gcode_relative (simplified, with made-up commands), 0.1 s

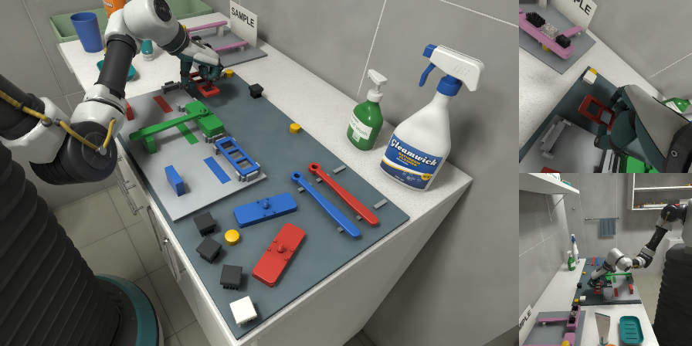R 454 -404 46, 0 0 -100, 65 -76 0, 21, tips 17 22 107, 17 71 107, 6 45 63, -10 42 56, -22 42 51. Base. Camera -258 -618 485, 70 6 -71, 12 -99 4

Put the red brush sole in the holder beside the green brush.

G91 G1 X-7.5 Y14.0 Z0.2 A0.0 B0.0 C0.0 S5.8
